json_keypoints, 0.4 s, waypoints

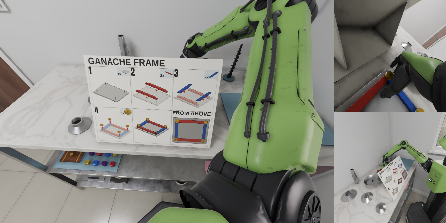R 497 -380 38, 0 1 -100, 41 91 1, 56, tips 15 1 125, 18 95 126, 5 49 100, -10 40 66. Base. Head -38 48. Camera 112 -49 448, 53 -41 -74, -62 -79 0
{"arm": {"points": [496.9, -381.5, 158.4, 480.7, -414.6, 38.0, 512.3, -345.2, 38.8], "thumb": [15.0, 0.8, 125.1], "index": [18.3, 94.9, 126.3], "middle": [5.0, 49.2, 100.3], "ring": [-10.3, 40.5, 65.7]}, "base": [0.0, 0.0, 0.000], "head": [-0.663, 0.839]}

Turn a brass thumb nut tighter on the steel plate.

{"arm": {"points": [496.9, -381.4, 158.4, 472.5, -432.7, 37.8, 520.5, -327.2, 39.0], "thumb": [15.0, -11.5, 123.5], "index": [23.4, 106.2, 123.9], "middle": [7.0, 107.2, 124.8], "ring": [-10.3, 40.5, 65.1]}}
